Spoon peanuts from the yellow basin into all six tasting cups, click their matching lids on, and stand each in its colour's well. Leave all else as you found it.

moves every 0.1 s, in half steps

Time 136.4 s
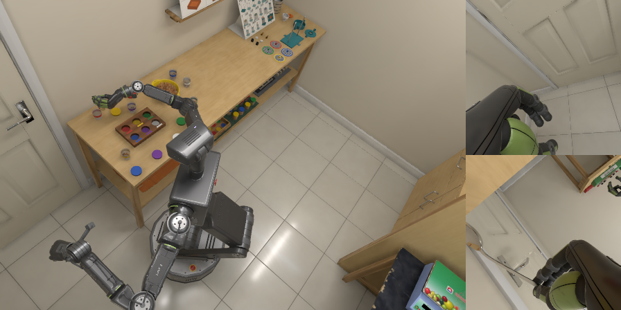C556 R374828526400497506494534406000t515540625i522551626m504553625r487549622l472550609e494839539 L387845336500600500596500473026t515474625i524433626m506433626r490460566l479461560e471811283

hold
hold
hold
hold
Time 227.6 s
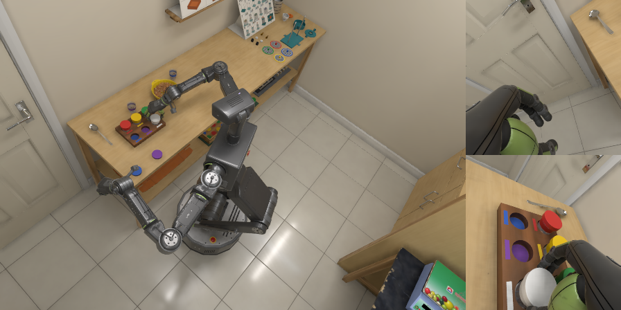C556 R447872538496600501404497473050t514512624i524577625m506578625r490543556l478542551e534807588 L415845407500600500590500457026t515474625i524433626m506433626r490460566l479461560e489811342

hold
hold
hold
Rt502533493i499485497m500484496e500498500
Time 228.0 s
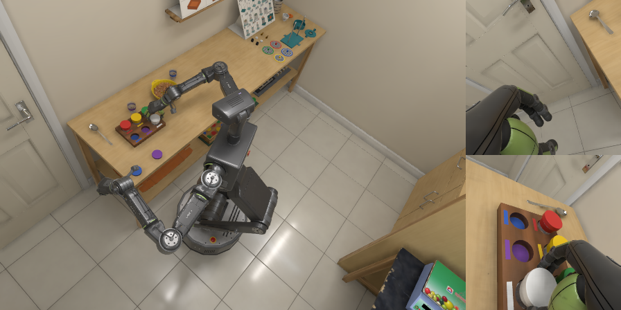C556 R447872538496600501404497473050t514512624i524577625m506578625r490543556l478542551e534807588 L415845407500600500590500457026t515474625i524433626m506433626r490460566l479461560e489811342

Rt501516498i499493499m500492498
Rt500499500i499500500m500500501
R502504502t500498500i499503500m500502500
R504500501t500496500i500504500m500504500
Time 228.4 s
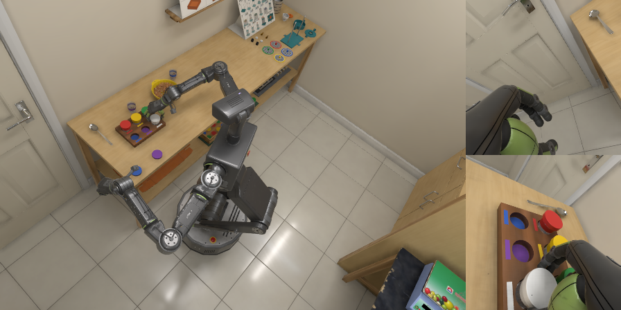C556 R447872538496600501404497473054t514510624i524578625m506580625r490543556l478542551e533807588 L415845407500600500590500457026t515474625i524433626m506433626r490460566l479461560e489811342

R505482495t501491500i500512500m500512500r500498502l500499502
R506462483t501491500i500512500m500513500r500499504l500499503
R511472449t501495500m500507500r500498507l501498506
R517494418i500503500l501499503e458490478
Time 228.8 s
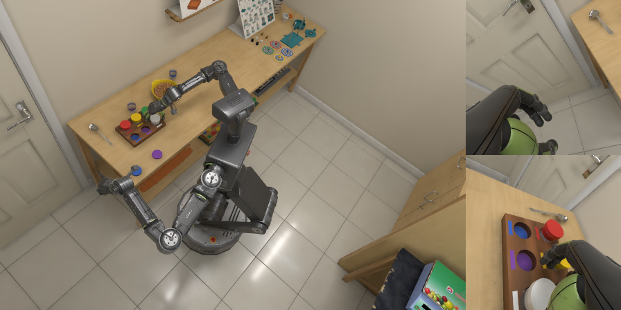C556 R448868531496600501404497473075t514501624i524591625m506592625r490541561l478540555e532805587 L415845407500600500590500457026t515474625i524433626m506433626r490460566l479461560e489811342

R519506402498500498500t501501500r500499503l501498503
R517506399498500498500r500500502l501499503
R519508400r500500502
R519506400500500498500t500501500r500500502
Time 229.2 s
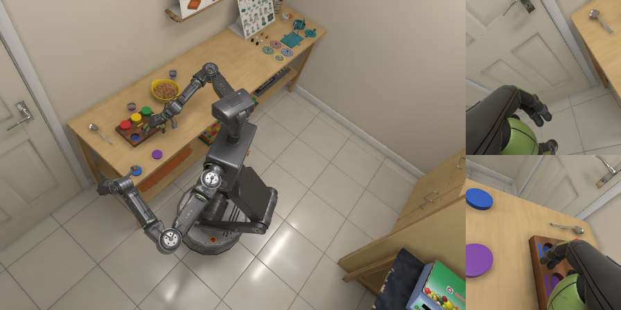C556 R452869509498600501404498473074t515502624i524591625m506591625r490541564l479539559e520805580 L415845407500600500590500457026t515474625i524433626m506433626r490460566l479461560e489811342

R519506400r500500502l500500501e431500444
R519506404498500498500l500500501e437500445
R517506418e446504449
R514504437
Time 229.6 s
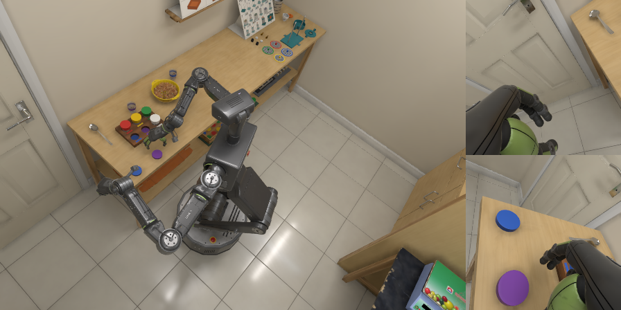C556 R456871489500600500404500473074t515503624i524591625m506591625r490541566l479539560e506806569 L415845407500600500590500457026t515474625i524433626m506433626r490460566l479461560e489811342

R508502467
R505498491
hold
hold
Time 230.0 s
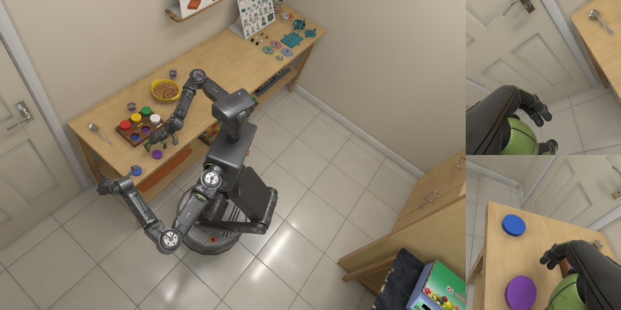C556 R456871486500600500404500473074t515503624i524591625m506591625r490541566l479539560e504806566 L415845407500600500590500457026t515474625i524433626m506433626r490460566l479461560e489811342

R502520500
R502542498
R502550498
R502548500500500500500
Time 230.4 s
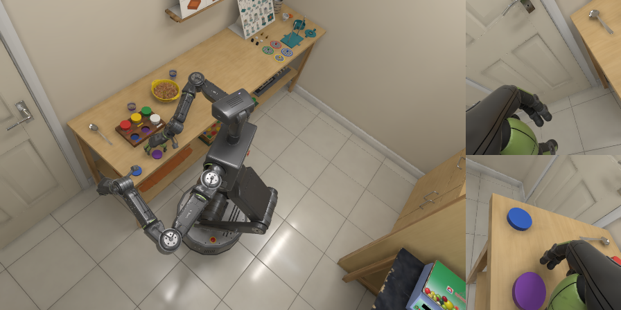C556 R456878486500600500404500473074t515503624i524591625m506591625r490541566l479539560e503812565 L415845407500600500590500457026t515474625i524433626m506433626r490460566l479461560e489811342

R502542502
R502532502
R502516500
Re497498496
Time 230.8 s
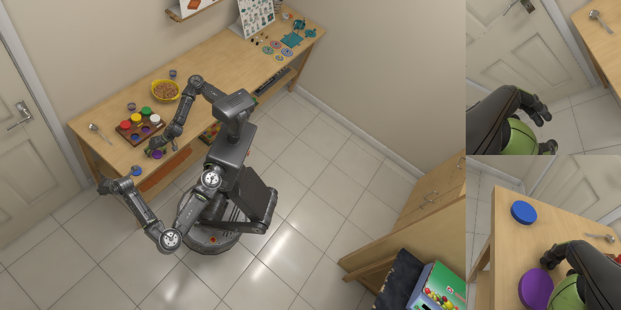C556 R456885486500600500404500473074t515502624i524591625m506590625r490541566l479539560e503816565 L416845407500600500590500457026t515474625i524433626m506433626r490460566l479461560e489811342

hold
hold
R506504503t500507501i500495500m500495501
R506500501
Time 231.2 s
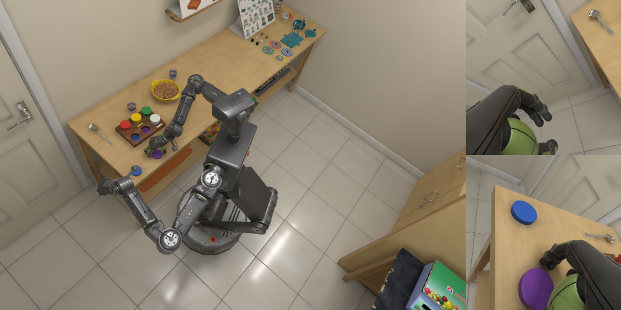C556 R456884486500600500404500473071t515503624i524589625m506590625r490541566l479539560e502815564 L415845407500600500590500457026t515474625i524433626m506433626r490460566l479461560e489810342

R504500501t500506500i500495500m500495500
Ri500495500m500495500
Rt500503500i500495500m500495500
Rt500505500i500495500m500495500
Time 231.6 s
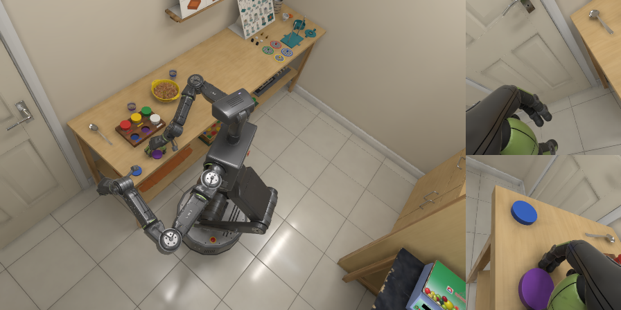C556 R456884486500600500404500473062t515507624i524582625m506584625r490541566l479539560e502815564 L415845407500600500590500457026t515474625i524433626m506433626r490460566l479461560e489810342

Rt500505500i500495500m500495500
R504496503i500495500m500495500
R504474503t501505500i500495500m500495500
R501446504t501500500i500501500m500495500
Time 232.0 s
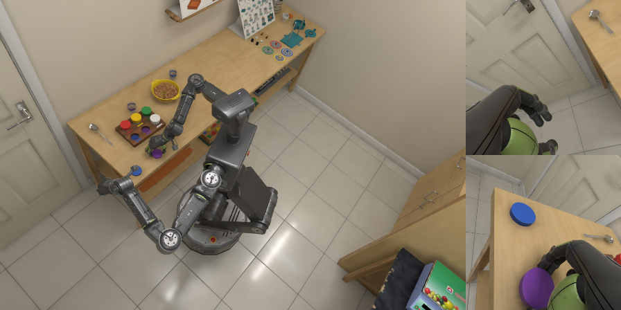C556 R456881486500600500404500473055t515509624i524579626m506579625r490541566l479539560e503814565 L415845407500600500590500457026t515474625i524433626m506433626r490460566l479461560e489810342

R491424519500500502500i500501500m500498500
R481418540499502506500t501513499i499494499m500496499r500500499l500500499e527448526
R469434565497504510500t501527496i499487498m500490497r500500497l501500497e543460542
R461456582497504510500t502536493i499483497m500485496
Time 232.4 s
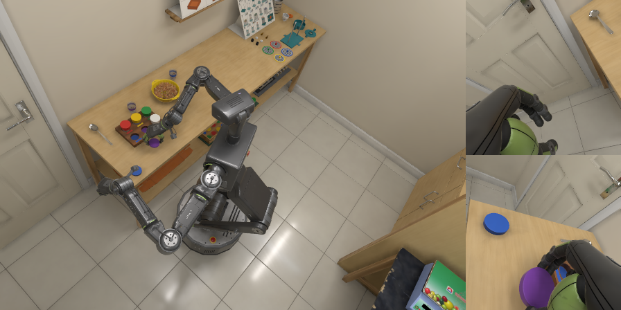C556 R452868494496600499403496474052t515511624i524578625m506578625r490541565l478539558e508805571 L415845407500600500590500457026t515474625i524433626m506433626r490460566l479461560e489811342

R454474591496504512500m500485495r500500497l501501497
R452486590498504512500t502535492i498481497m500482495r500500497l501501497
R451490592498504512500
R453490593498504514500i498482497r500500497l500500498e537504525
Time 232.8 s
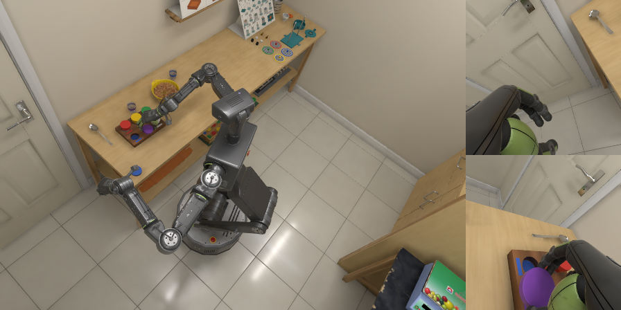C556 R439864516487599497403486478051t515512624i524577625m506577625r490541561l479540555e519805579 L415845407500600500590500457026t515474625i524433626m506433626r490460566l479461560e489810342

R453490593496504514500
R454488591496504514500m499483495r500501497l500500498
R453488593498504512500
R453490593498504512500
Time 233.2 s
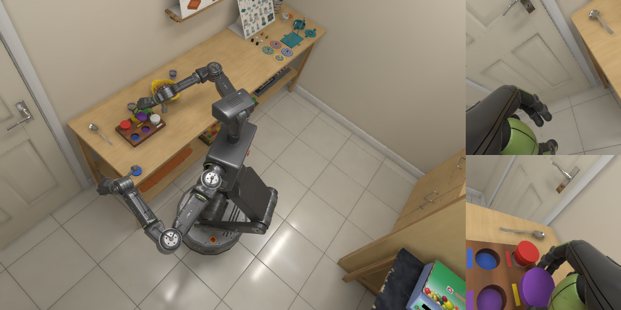C556 R428861536477597496405477481051t514512624i525577625m506578625r490541558l479540552e525806584 L415845407500600500590500457026t515474625i524433626m506433626r490460566l479461560e489811342

R452490590496506514500r500501498l500501499e509500505
R452488590496506514500e506498503
R454486591498504514500
R456490589498504512500
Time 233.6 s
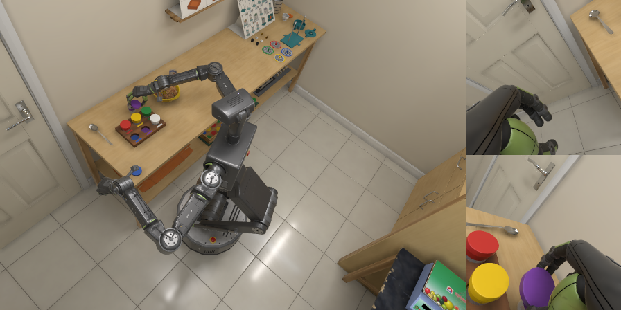C556 R417859555468595495407468485051t514512624i525577625m506578625r490542556l478541552e527807585 L415845407500600500590500457026t515474625i524433626m506433626r490460566l479461560e489811342

R461492578499504510500
R470492559499502510500
R484494532
hold
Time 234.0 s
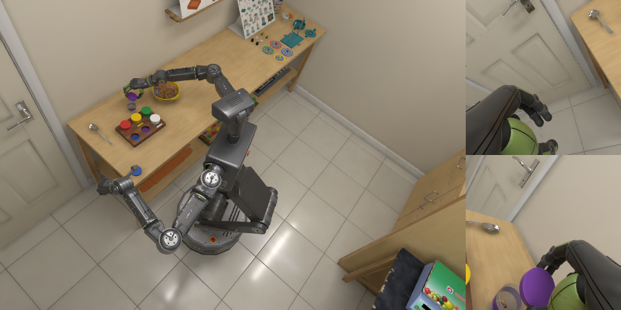C556 R411858566463593494408463487051t514512624i525577625m506578625r490542556l478541552e525810584 L415845407500600500590500457026t515474625i524433626m506433626r490460566l479461560e489811342

hold
hold
hold
R503522490
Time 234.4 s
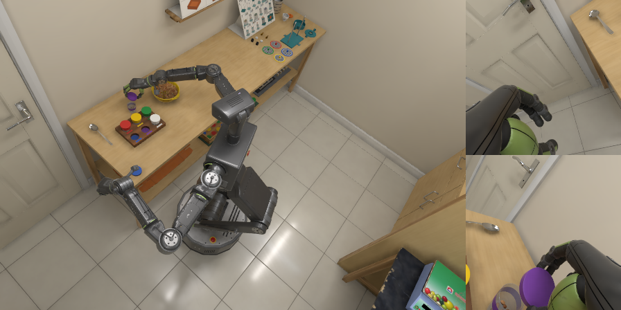C556 R411859566463593495408462487051t514512624i525577625m506578625r490542556l478541552e525810584 L415845407500600500590500457026t515474625i524433626m506433626r490460566l479461560e489811342

R505546480
R504550482
R503536490e492510497
R501524496e491504495
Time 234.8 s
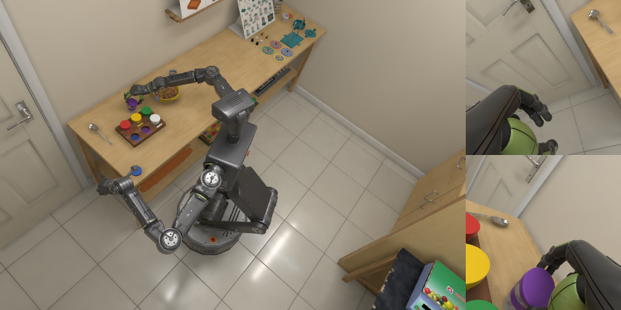C556 R411868562463593494408463487051t514512624i525577625m506578625r490542556l478541552e523813583 L415845407500600500590500457026t515474625i524433626m506433626r490460566l479461560e489811342

R494512499
R490506499
R488500498500500498500
R490500499502502488500
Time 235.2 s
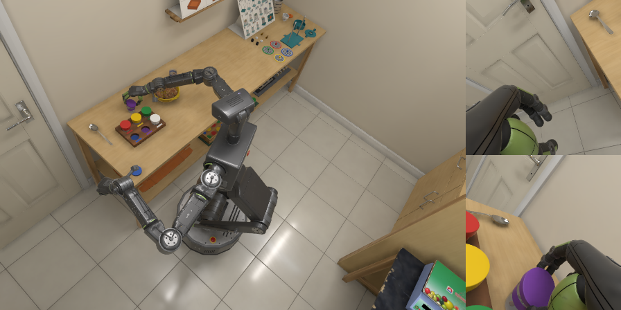C556 R409870562465593495407464487051t514512624i525577625m506578625r490542556l478541552e521814581 L415845407500600500590500457026t515474625i524433626m506433626r490460566l479461560e489811342

R494500499503502476500
R494500499504500470500
R492502499504498468500
R492502497504500468500
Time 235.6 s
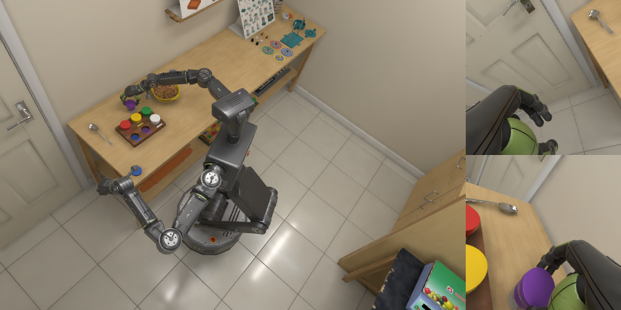C556 R408871562483599497402483486051t514512624i525577625m506578625r490542556l478541552e513813576 L415845407500600500590500457026t515474625i524433626m506433626r490460566l479461560e489811342

R496504497504500470500
R500502500505500478500
R506506501504500488500
R506510503501500496500
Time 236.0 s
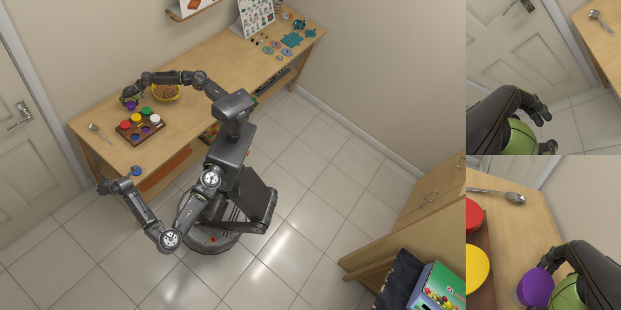C556 R408873562500600500401500486051t514512624i525577625m506578625r490542556l478541552e506812569 L415845407500600500590500457026t515474625i524433626m506433626r490460566l479461560e489811342

R506516503
R504520501
R504528503t504535492i497482496r499501499l500501499
R504536503
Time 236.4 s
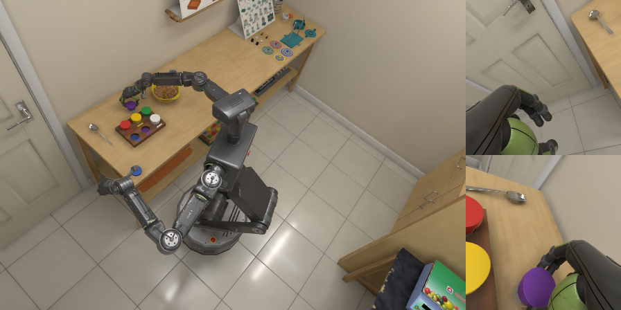C556 R408874561499600500401499486051t514512624i524577625m506577625r490542556l478541551e506813569 L416845407500600500590500457026t515474625i524433626m506433626r490460566l479461560e489811342

R504540503
R506540503
hold
hold
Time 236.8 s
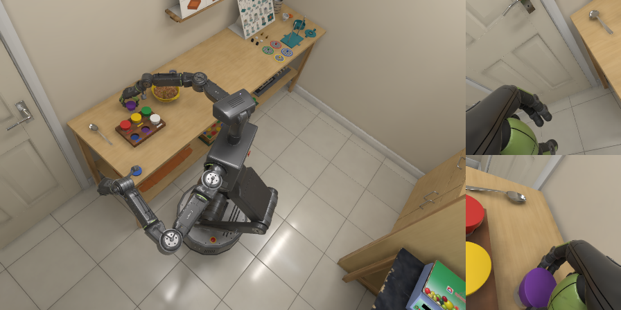C556 R407875561498600500401498486050t515510624i523576625m505576624r489543555l478542551e506814569 L416845407500600500590500457026t515474625i524433626m506433626r490460566l479461560e489811342

R507516505e500496500 Le500500502
R507496505
R505472505
R506446501
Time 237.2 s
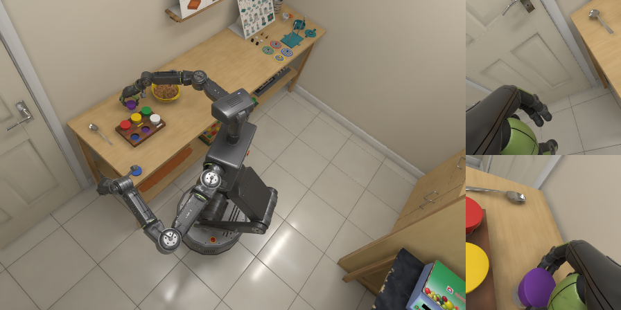C556 R407871562500600500401500486051t516511624i523576625m505576624r489543555l478542551e506812569 L415846408500600500590500457026t515474625i524433626m506433626r490460566l479461560e489811342

R511418489
R519410478
R532422458e524440513
R544446439e530442516
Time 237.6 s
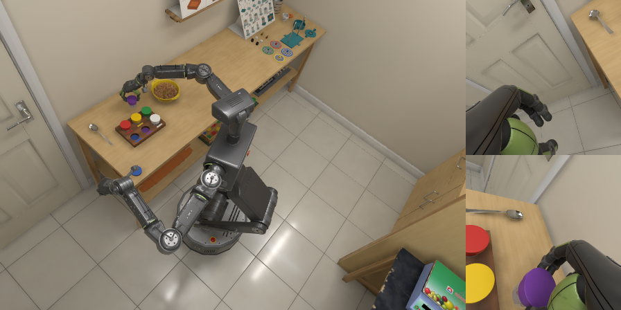C556 R412855555500600500401500486051t516511624i523576625m505576624r489543555l478542551e510801572 L415845407500600500590500457026t515474625i524433626m506433626r490460566l479461560e489811342

R554470428
R559488423
R559498421
R557502419500500500500
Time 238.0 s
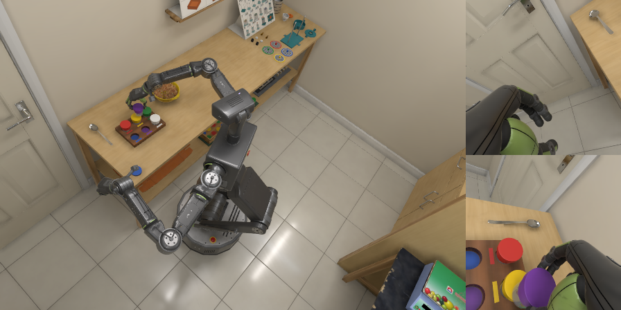C556 R423852540500600500401500486051t516511624i523576625m505576624r489543555l478542551e517793575 L415845407500600500590500457026t515474625i524433626m506433626r490460566l479461560e489811342

R557514421
R552526428t501536492e499486494
R537542450e491500493
R520548474e488514496
